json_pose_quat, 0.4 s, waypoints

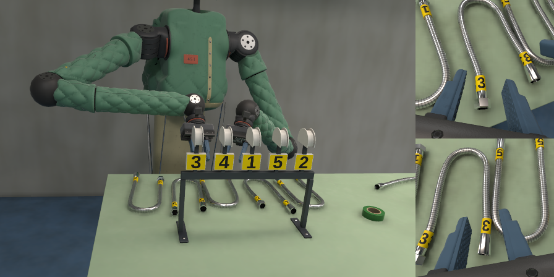R 693 -160 89, 72 -5 -69, 1 -100 8, 34. L 687 -39 79, 60 -48 -65, -63 -78 0, 43. Camera 1797 -568 522, -89 34 -30, 34 94 7
{"right": {"position": [0.693, -0.160, 0.089], "rotation": [0.036, 0.919, 0.021, 0.392], "gripper": 0.034}, "left": {"position": [0.687, -0.039, 0.079], "rotation": [0.140, 0.856, -0.301, 0.397], "gripper": 0.043}}

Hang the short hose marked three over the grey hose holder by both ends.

{"right": {"position": [0.678, -0.147, 0.046], "rotation": [0.030, 0.918, -0.069, 0.389]}, "left": {"position": [0.674, -0.041, 0.047], "rotation": [0.132, 0.865, -0.294, 0.384]}}
